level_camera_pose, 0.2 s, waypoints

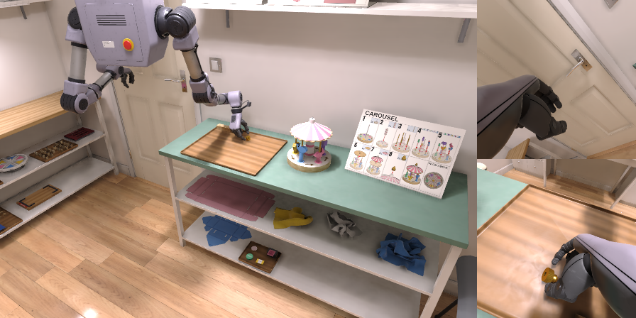R 10 848 1642, 47 88 11, -50 36 -79, 22, tips 15 21 124, 23 73 125, 5 43 74, -11 40 66, -27 37 60. L -659 580 1827, -3 92 38, -36 35 -87, 25, tips 15 -27 124, 22 -67 125, 5 -67 125, -11 -40 66, -27 -37 59. Base. Camera 885, -2 52 85, 100 4 0
R502712660547588511450536421022t500500500i500500500m500500500r500500500l500500500 L335645707497592538464535413025t500500500i500500500m500500500r500500500l500500500 B500500500

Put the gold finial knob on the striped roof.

R504715661547588511450536422022t500499500l500500501 L335645707498593538464535413026t500501500m500499500
